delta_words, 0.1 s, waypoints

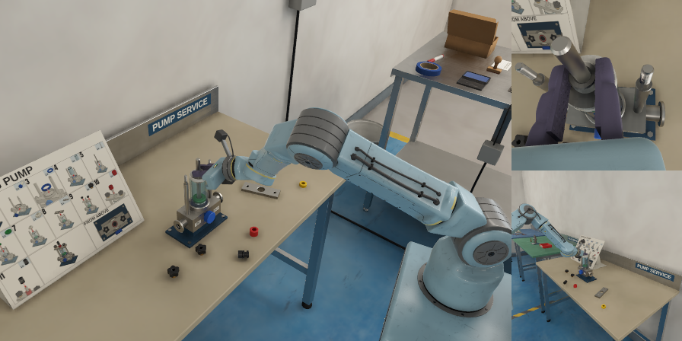R -110 758 1028, -84 35 41, 43 0 90, 22. Base. Camera 1752, 3 59 80, 100 -5 0

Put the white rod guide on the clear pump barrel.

R down 5 tipaway 0 close 9 B500500500
